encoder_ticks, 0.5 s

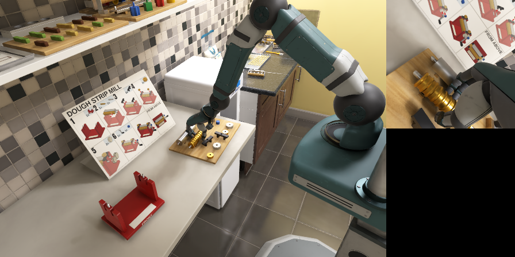R joints -8 45 115 -17 -9, 587 80 889, 2 -10 -100, 97 26 -1, 33, tips 15 21 124, 21 72 125, 4 66 123. Torso joints 723. Base. Camera -51 699 1585, 59 -55 -59, -72 -69 -8
1961,2564,3352,1858,1940,33,15,21,124,21,72,125,4,66,123,723,0,0,2048

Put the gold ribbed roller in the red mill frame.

1959,2595,3323,1882,1943,42,15,21,124,21,72,125,5,83,127,722,0,0,2048
